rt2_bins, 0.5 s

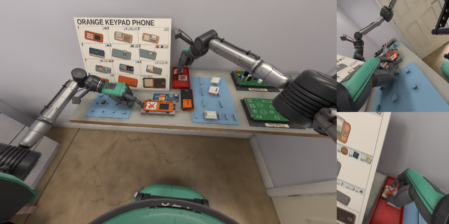R 699 4 58, -3 38 -92, 100 0 -4, 12, tips 15 28 124, 15 66 125, 7 44 70, -9 41 62, -21 40 56. L 484 216 -5, 2 -43 -90, 1 91 -42, 0, tips 33 -78 95, 29 -110 121, 6 -40 64, -9 -38 59, -22 -38 55. Base. Head 5 46. Camera 133 8 430, 59 6 -80, 8 -100 -1

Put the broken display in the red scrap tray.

0 154 131 107 128 128 128 230 128 128 128 128 128 128 128 128 128 128 128 128 128 128 128 128 128 128 128 128 128 255 128 128 128 128 128 128 128 128 128 128 128 128 128 128 128 128 128 128 128 128
